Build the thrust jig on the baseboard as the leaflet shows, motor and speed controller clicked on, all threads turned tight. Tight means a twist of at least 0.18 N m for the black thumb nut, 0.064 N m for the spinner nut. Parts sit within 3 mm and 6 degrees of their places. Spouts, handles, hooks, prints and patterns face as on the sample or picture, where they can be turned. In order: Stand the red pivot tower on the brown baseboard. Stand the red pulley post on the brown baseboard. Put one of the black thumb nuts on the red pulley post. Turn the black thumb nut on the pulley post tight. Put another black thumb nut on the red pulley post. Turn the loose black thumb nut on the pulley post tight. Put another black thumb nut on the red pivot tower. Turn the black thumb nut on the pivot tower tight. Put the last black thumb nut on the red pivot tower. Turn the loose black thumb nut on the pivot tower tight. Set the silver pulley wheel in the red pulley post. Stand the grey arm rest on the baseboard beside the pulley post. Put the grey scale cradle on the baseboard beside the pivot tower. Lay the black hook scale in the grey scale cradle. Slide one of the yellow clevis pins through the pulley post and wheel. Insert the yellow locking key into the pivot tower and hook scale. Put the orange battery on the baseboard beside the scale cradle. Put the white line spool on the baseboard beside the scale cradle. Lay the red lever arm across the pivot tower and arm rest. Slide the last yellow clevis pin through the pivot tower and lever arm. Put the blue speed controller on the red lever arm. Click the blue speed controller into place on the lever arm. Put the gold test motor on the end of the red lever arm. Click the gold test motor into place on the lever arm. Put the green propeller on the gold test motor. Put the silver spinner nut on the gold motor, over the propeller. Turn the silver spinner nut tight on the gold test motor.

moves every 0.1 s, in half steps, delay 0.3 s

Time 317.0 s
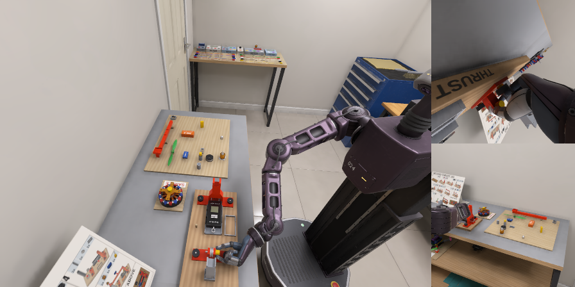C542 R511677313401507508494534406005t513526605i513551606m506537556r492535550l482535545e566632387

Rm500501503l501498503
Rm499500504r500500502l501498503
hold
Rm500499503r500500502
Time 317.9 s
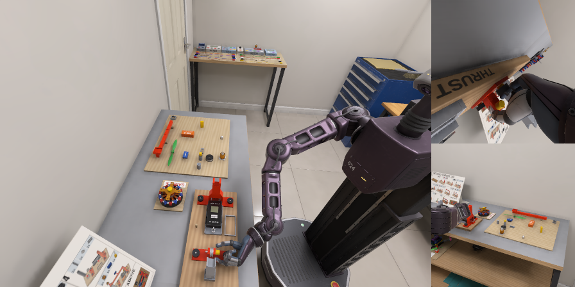C542 R510678313401507508494534406016t513519605i512559606m505536562r492535554l482532549e566632387

R514498499
R532498498
R540490513501504496500
R527474543499510488500e481470540
R515460575499516480500e473454566
R510454598497518472500e472446587
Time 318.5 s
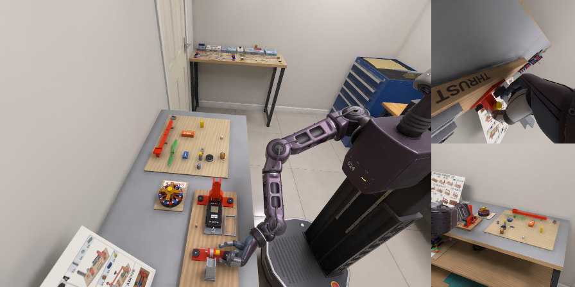C542 R514677313401507509494534406015t513520605i512559606m505536562r492534555l482532550e566632388

R515456610496520468500e479448598
R518460613494522467500e488450600
R521468614492524467500e497456604
R522476614491524465500
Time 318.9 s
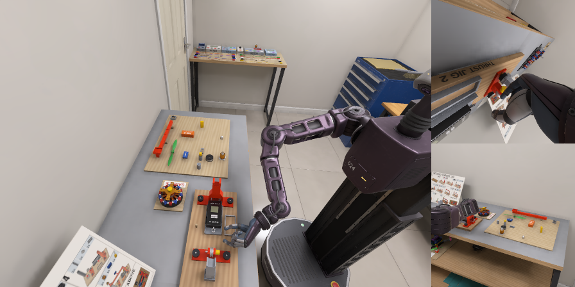C542 R517671328404522518490534406015t513520605i512559606m505536562r492534555l482532550e562625399

R521484610491524465500
R517490607490526468500
R511498600488528470500
R505506596486530470500
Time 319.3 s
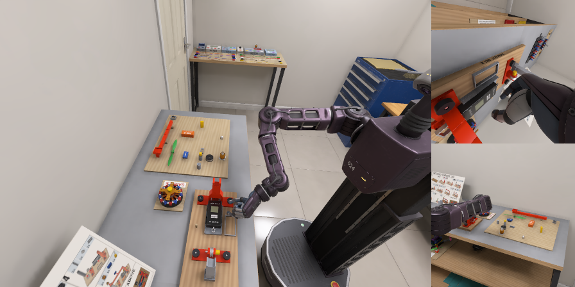C542 R522666351415544530484532407015t513520605i512559606m505536562r492534555l482532550e561616419

R496510590487532472500e527486565
R486516584487532474500
R474516579486534479500
R468518570485534481500
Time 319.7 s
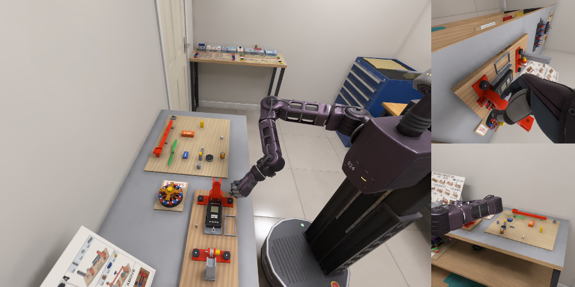C542 R524667371433563539473528408015t513520605i512559606m505536562r492534555l482532550e565613437

R463516559488532484500
R464512544491528490500
R474508527494518493500
R488502511
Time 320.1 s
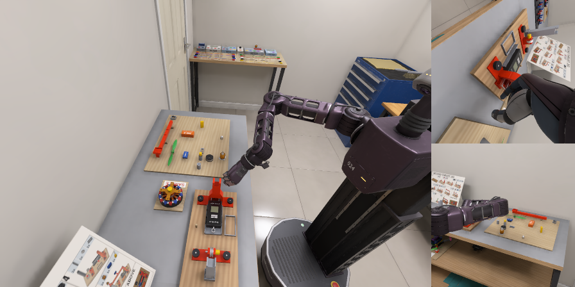C542 R519671387453576545456525414015t513520605i512559606m505536562r492534555l482532550e570612447

R499498502500502500500
hold
hold
hold
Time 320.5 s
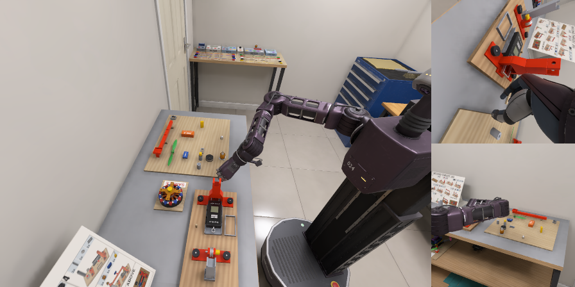C542 R515672392461579547448524418015t513520605i512559606m505536562r492534555l482532550e571613448

hold
R503500497
hold
hold
R501500498
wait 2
B501499500
B505493500
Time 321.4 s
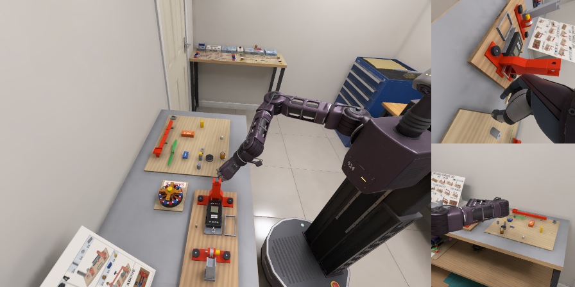C542 R515672392461579548448524418015t513520605i512559606m505536562r492534555l482532550e571613448

B512481500
B520468499
B527458499
B531453499
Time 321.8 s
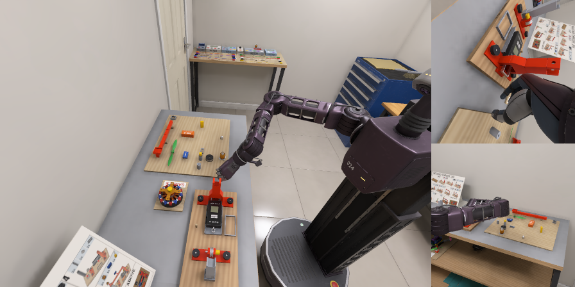C542 R514672392461579548448524418015t513520605i512559606m505536562r492534555l482532550e570613449

B532452499
B529456499
B523464500
B515477500
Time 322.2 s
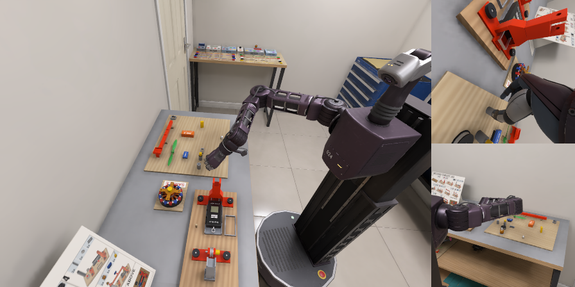C542 R499673409461579548448524418015t513520605i512559606m505536562r492534555l482532550e557613463

B506490500
hold
hold
hold
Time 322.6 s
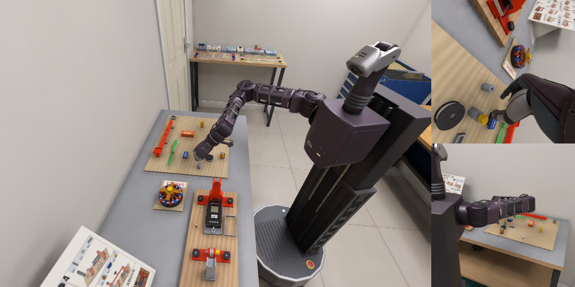C542 R487673421462579547448524418015t513520605i512559606m505536562r492534555l482532550e544613476

hold
hold
hold
hold
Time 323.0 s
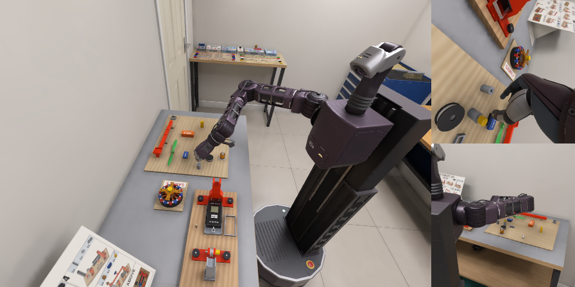C542 R488672420461579548448524418015t513520605i512559606m505536562r492534555l482532550e544613476

R497490521495508495500t499497500i500502500
R489484548489516490500
R485478578482524486500i500502500
R486478592477526483500
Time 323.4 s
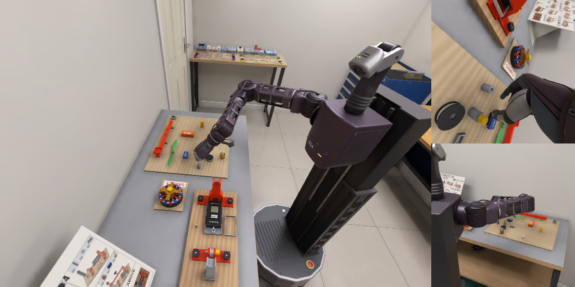C542 R488672420462579548448524418015t513520605i512559606m505536562r492534555l482532550e544613476

R488480602475528484500t500499500
R491484605473528484500
R496488608473528484500
R498492608471526485500
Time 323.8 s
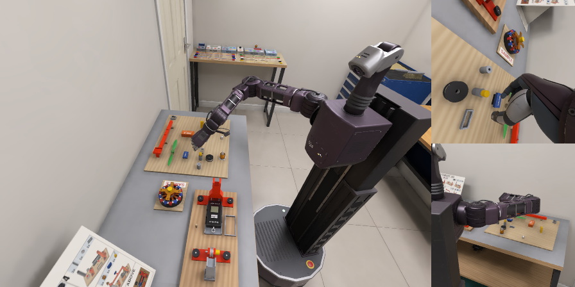C542 R485669436477588542437520425019t512518605i513561606m505536562r492534555l482532550e550611484

R500496607470526487500
R502500607470526487500e539496531
R505502610470528489500
R506502608471528491500
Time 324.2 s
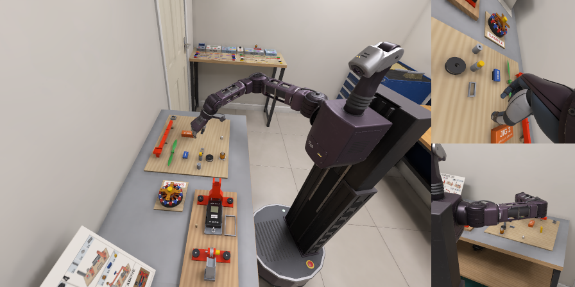C542 R485667457494596527426514434019t512517605i513561606m505536562r492534555l482532550e559610493

R508504605469528493500
R509504601469528493500
R508506597470528495500
R508508589474528496500
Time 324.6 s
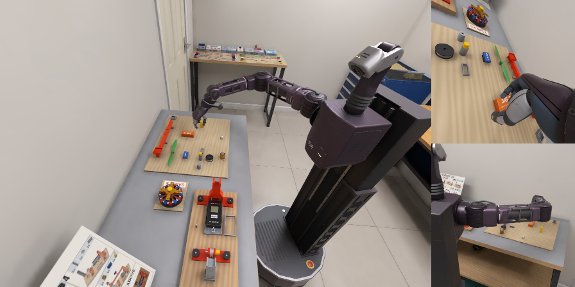C542 R486668478504600506416507447019t512517605i513561606m505536562r492534555l482532550e566610499

R506514566481522499500
R505518538489514499500
R503514514496508499500
hold
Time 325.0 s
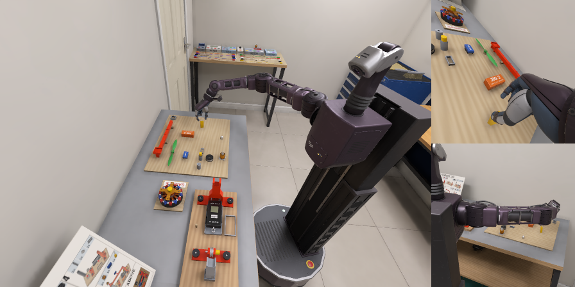C542 R487670496507599486407501463019t512517605i513561606m505536562r492534555l482532550e569613501

hold
hold
hold
hold
hold
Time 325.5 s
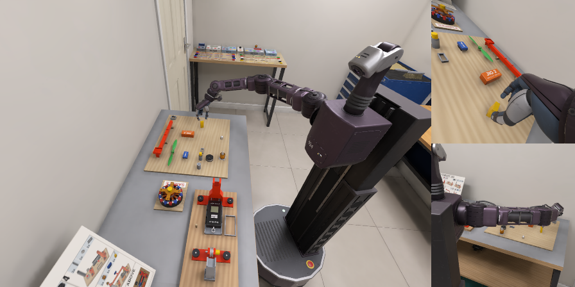C542 R487672499506598482405500468019t512517605i513561606m505536562r492534555l482532550e568615500

R499512496
R499528496499502502500
R499536496
R501532498
R501518498
hold
